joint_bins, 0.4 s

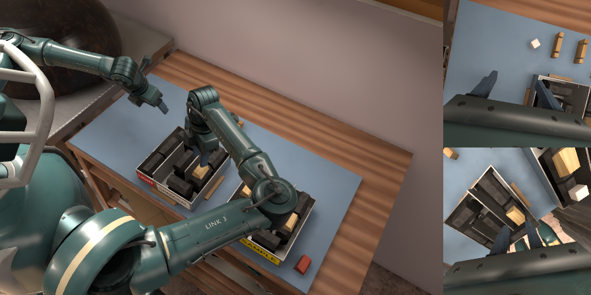R joints 84 33 -85 99 -88 96 -87, 434 -119 159, -13 0 -99, -46 -89 6, 34. L joints 92 36 -99 102 -111 74 -109, 527 130 150, 37 0 -93, 0 -100 0, 80. Torso joints 456. Base. Camera 5 -464 944, 50 32 -80, 55 -83 1

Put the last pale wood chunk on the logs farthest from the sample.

128 129 128 129 128 128 128 78 128 127 128 128 128 128 128 185 128 128 127 126
